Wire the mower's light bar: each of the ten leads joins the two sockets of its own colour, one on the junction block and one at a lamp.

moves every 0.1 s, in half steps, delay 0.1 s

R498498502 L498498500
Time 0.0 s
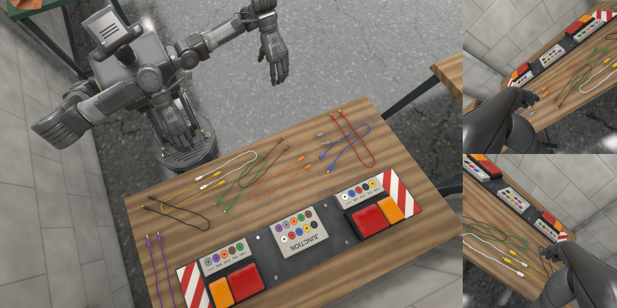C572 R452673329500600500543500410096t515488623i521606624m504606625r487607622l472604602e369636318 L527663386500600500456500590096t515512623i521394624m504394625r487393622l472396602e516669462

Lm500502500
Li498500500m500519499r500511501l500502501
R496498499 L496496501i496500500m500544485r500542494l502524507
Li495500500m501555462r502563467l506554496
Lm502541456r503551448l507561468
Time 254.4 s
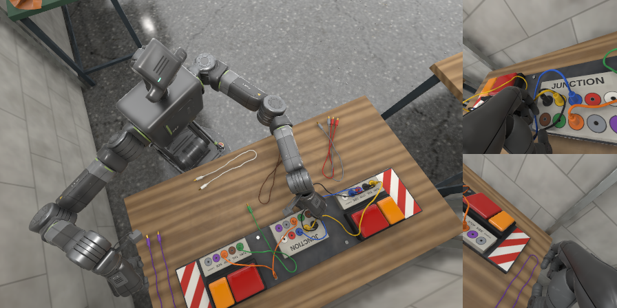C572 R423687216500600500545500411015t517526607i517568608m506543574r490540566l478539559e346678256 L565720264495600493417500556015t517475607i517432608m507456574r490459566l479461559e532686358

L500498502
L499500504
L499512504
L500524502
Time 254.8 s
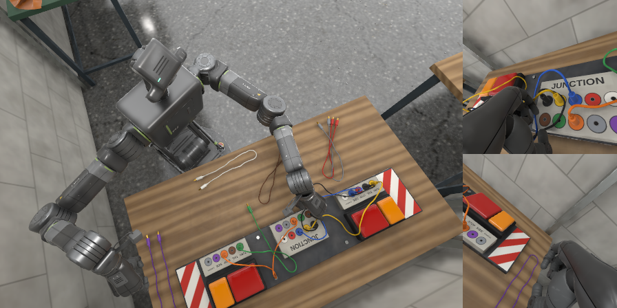C572 R423687216500600500545500411015t517526607i517568608m506543574r490540566l478539559e346678256 L565721264495600493417500556015t517475607i517431608m507456574r490459566l479461559e532687358

L500530502i500501500
L500530502
L499532504
L499528504
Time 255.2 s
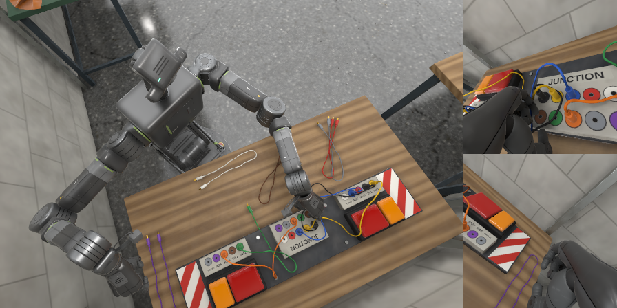C572 R423687216500600500545500411015t517526607i517568608m506543574r490540566l478539559e346678256 L565728263495600493417500556015t517475607i517432608m507456574r490459566l479461559e532691359

L500516502
hold
hold
hold
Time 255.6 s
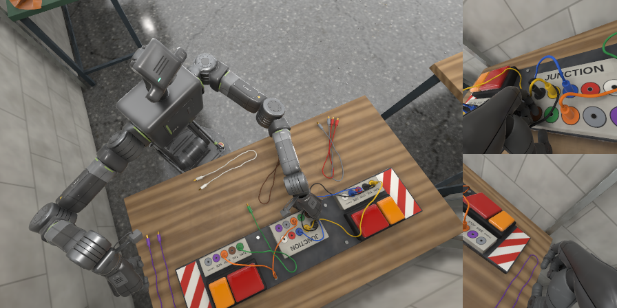C572 R423687216500600500545500411015t517526607i517568608m506543574r490540566l478539559e346678256 L565731263495600493417500556015t517475607i517432607m507456574r490459566l479461559e531692359

Lt500497500i500503500
Lt500495500i500505500
hold
Lt500497500i500505500
Lt500498500i500505500
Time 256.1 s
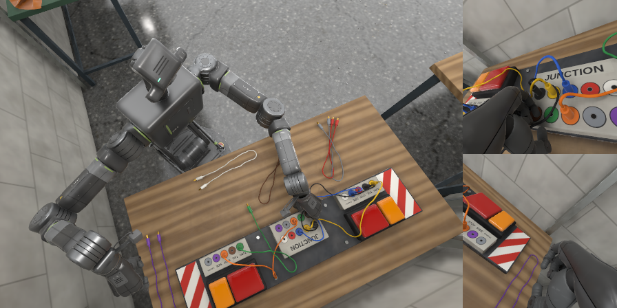C572 R423687216500600500545500411015t517526607i517568608m506543574r490540566l478539559e346678256 L565731263495600493417500556008t517470607i518437608m507456574r490459566l479461559e531692359

Lt500498500
Lt500498500i500505500
Lt500497500i500505500
Lt500497500i500505500
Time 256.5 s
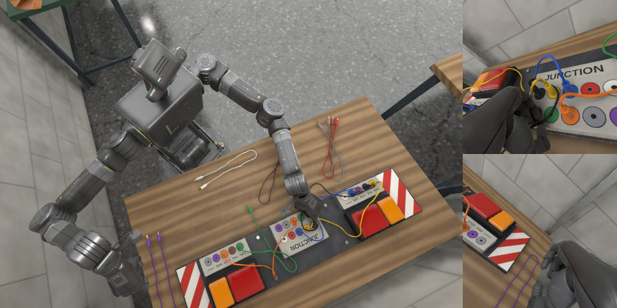C572 R423687216500600500545500411015t517526607i517568608m506543574r490540566l478539559e346678256 L565731263495600493417500556002t517467607i518443608m507456574r490459566l479461559e531692359

Lt500496500i500505500
Li501505500
Lt500497500i501505500
Lt500496500i501505499
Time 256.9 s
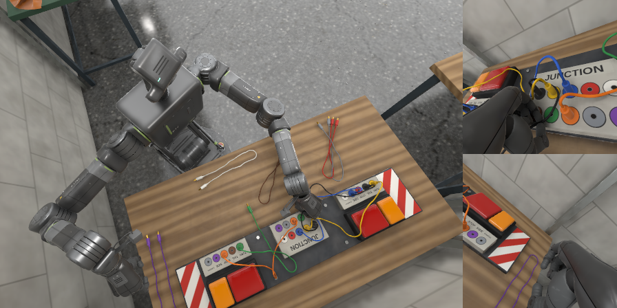C572 R423687216500600500545500411015t517526607i517568608m506543574r490540566l478539559e346678256 L565731263495600493417500556000t517464607i519448609m507456574r490459566l479461559e531692359

Lt500496499i500505498
Lt500497499i500501499
Lt500495497i501504497m500500499r500500499
Lt501492495i502508494m500500497r500500497l500500498
Lt501489494i502510493
Lm500500497r500500497l501500497
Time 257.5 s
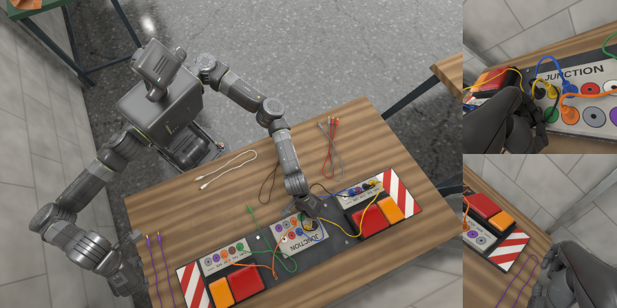C572 R423687216500600500545500411015t517526607i517568608m506543574r490540566l478539559e346678256 L565731263495600493417500556000t518463607i519449608m507456573r490459565l479461559e531692359

Lm500500497r500500497
Lm500500497l501499497
Lm500500497r500500497
Lm500500497l500500498
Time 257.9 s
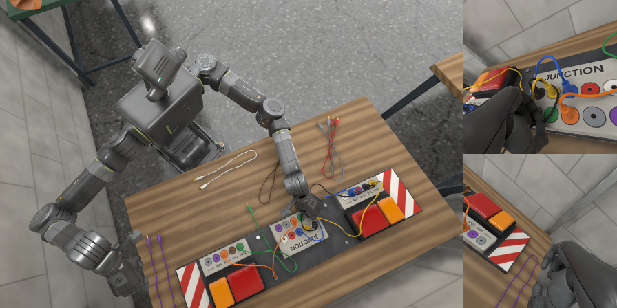C572 R423687216500600500545500411015t517526607i517568608m506543574r490540566l478539559e346678256 L565731263495600493417500556000t518462606i520450607m507456569r490459561l479460555e531692359

Lm500500497r500500497l500500498
L492496503m500500497l500500498
L477494505m500500497r499499498l500499498
L467494506
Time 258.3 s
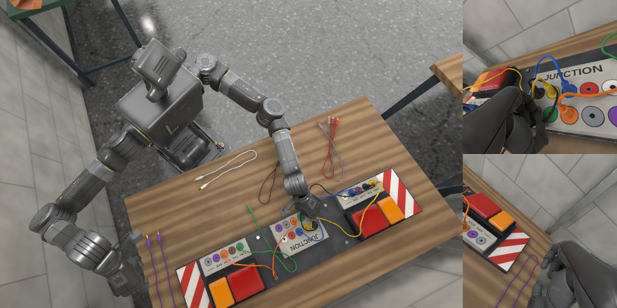C572 R423687216500600500545500411015t517526607i517568608m506543574r490540566l478539559e346678256 L564731263495600493417500556000t518462606i520450607m507456565r491459558l479460552e531692359

L467494506m500499498r500499499l500499499
L467494506r500499499l500499499
L467496506
L467498508r500499499e505498505
